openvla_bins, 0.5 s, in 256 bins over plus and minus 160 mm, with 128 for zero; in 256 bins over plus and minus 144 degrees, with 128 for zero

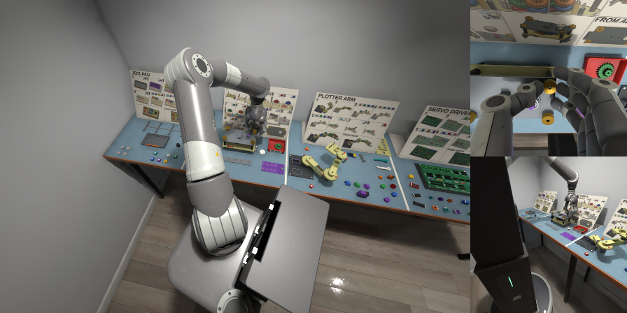R 110 -149 1015, 3 56 82, 98 15 -14, 19, tips 0 -20 175, 30 15 177, 0 22 179, -30 15 177. Base. Head -64 56. Camera 873, 0 -56 -83

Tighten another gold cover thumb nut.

129 127 128 128 139 145 38 128 121 130 128 130 128 128 138 131 128 130 128 128 128 128 128 128
